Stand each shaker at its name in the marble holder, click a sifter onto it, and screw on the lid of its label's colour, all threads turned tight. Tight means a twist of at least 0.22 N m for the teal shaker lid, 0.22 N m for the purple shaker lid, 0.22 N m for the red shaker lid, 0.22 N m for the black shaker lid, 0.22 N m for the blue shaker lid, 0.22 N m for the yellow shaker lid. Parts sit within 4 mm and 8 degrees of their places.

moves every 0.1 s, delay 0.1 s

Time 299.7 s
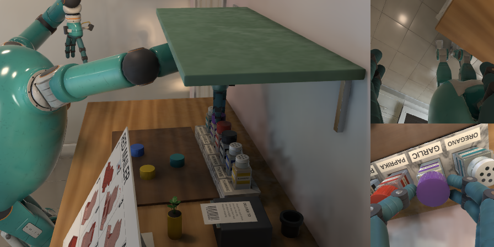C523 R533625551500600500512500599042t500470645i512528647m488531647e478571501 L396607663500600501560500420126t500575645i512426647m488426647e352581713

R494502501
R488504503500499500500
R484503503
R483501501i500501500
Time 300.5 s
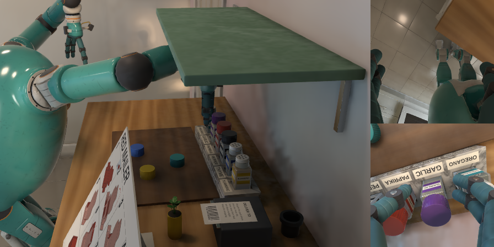C523 R523626551500600501508499600055t500463645i512535647m488535647e474572495 L396607663500600501560500420126t500575645i512426647m488426647e352582713

R482501474502484503500
R479501465502477504500
R481503465501472504500
R484504470500470505500
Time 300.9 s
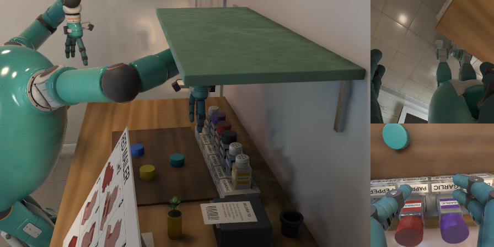C523 R515626539496600503481496598055t500463645i512535647m488535647e467576485 L396607663500600501560500420126t500575645i512426647m488426647e352582713

R488504477498468505500e494508492
R492505482496466504500
R495504487495465504500
R497504489494467504500
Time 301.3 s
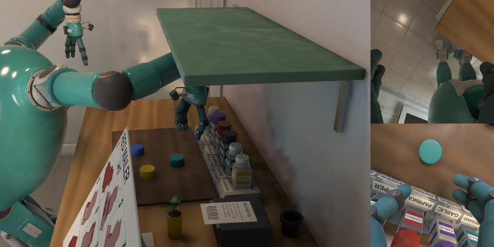C523 R510628530490599497442497581055t500463645i512535647m488536647e463580481 L396607663500600501560500420126t500575645i512426647m488426647e352581713

R499503492495472503500
R500503494496478502500
R500501497498488501500
hold
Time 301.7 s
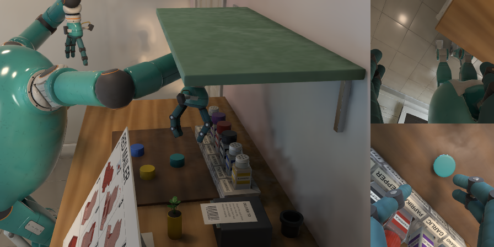C523 R509630525489598484413498548055t500463645i512535647m488536647e464579482 L396607663500600501560500420126t500575645i512426647m488426647e352581713

hold
hold
B500502500
B501508500
R500500501 B503516500
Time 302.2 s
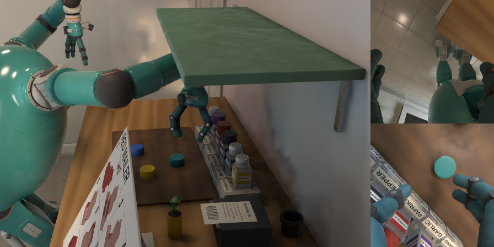C523 R509630526489598484412498548055t500463645i512535647m488536647e464579482 L396607663500600501560501420126t500575645i512426647m488426647e352581713

B505523500
B505528500
B505530500
B505527500
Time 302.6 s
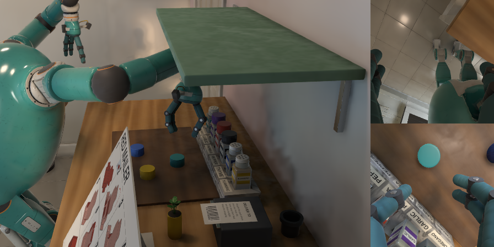C523 R504630535489598484412498548055t500463645i512535647m488536647e460579490 L391607673500600501560501420126t500575645i512426647m488426647e348581722

B505522500
B503515500
hold
hold
